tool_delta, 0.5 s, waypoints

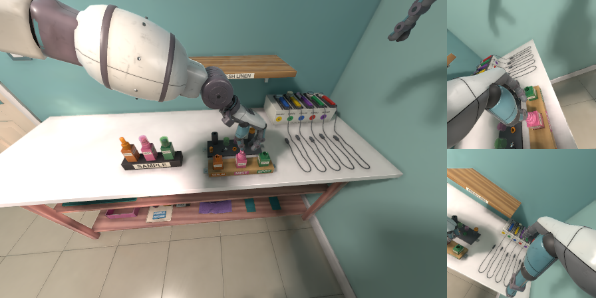R 422 53 371, 0 100 0, -10 0 100, 119, tips 21 -14 152, 30 130 154, 6 130 155. L 91 383 401, -1 100 1, -94 -1 -33, 17, tips 20 -40 153, 34 -77 155, 9 -77 155. Base. Head -5 45. Camera 518, 0 71 71, 100 0 0

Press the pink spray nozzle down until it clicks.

R500504502500500500500 L497499503502500500516t502511501i500494500m500494500 B500500500
